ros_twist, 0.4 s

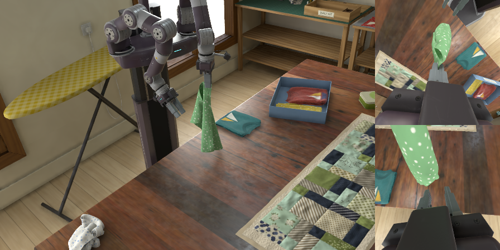R 358 -40 243, 61 30 -73, 52 -85 9, 34. L 471 67 417, 0 0 -100, -77 64 0, 2. Base. Camera 1784 -619 1214, -76 33 -56, 45 89 -9

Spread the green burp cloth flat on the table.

right_twist: {linear: {x: -0.045, y: 0.053, z: -0.068}, angular: {x: 0.29, y: -0.14, z: 0.05}}
right_gripper: {position: 0.034}
left_twist: {linear: {x: 0.000, y: -0.001, z: 0.000}, angular: {x: 0.00, y: 0.00, z: -0.02}}
left_gripper: {position: 0.000}
cmd_vel: {linear: {x: 0.000, y: 0.000}, angular: {z: 0.000}}
